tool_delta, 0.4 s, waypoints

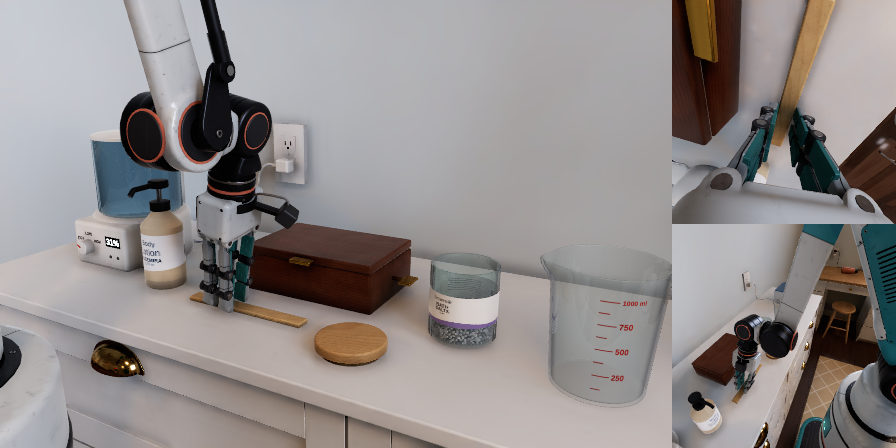R -162 324 808, -13 97 19, -47 11 -88, 24. Camera 353, 0 27 96, 100 0 0

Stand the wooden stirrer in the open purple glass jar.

R501500499500500500524
